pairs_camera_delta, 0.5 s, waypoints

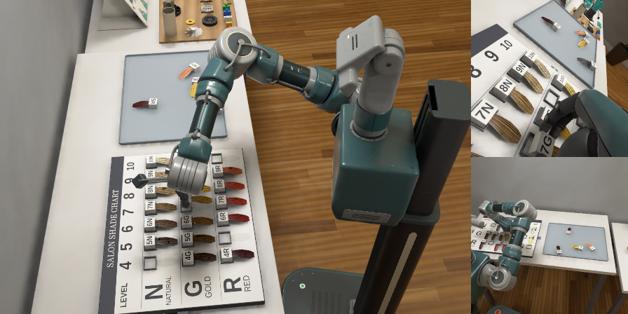R -123 97 1298, 0 68 73, -10 -73 68, 23, tips 14 26 124, 24 64 125, 7 65 125, -10 43 56, -22 41 51. Base. Camera 1070, 0 -69 -73

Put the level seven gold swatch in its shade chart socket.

position x=+1 y=+1 z=+2 rotation rx=-0.2 ry=-0.1 rz=+0.0 grip=-15 thumb thumb_x=+1 thumb_y=+13 thumb_z=-3 index index_x=-1 index_y=-6 index_z=-2 middle middle_x=-1 middle_y=-7 middle_z=-3 ring ring_x=+0 ring_y=-1 ring_z=+0 little little_x=+0 little_y=+0 little_z=+0 | base forward=+0 left=+0 turn_left=+0.0
